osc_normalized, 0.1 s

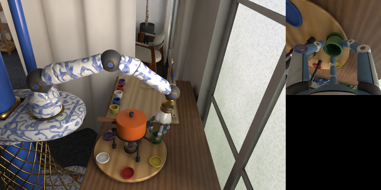R 612 26 65, -21 -13 -97, 86 -50 -12, 50, tips 0 -34 146, 28 15 146, -30 16 146. Base. Camera 549 -806 840, -2 84 -54, 100 6 5

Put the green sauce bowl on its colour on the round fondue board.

[0.002, 0.000, -0.012, 0.000, 0.000, 0.000, 0.50, 0.000, 0.000, 0.000, 0.000, 0.000, 0.000, 0.000, 0.000, 0.000, 0.000, 0.000, 0.000]
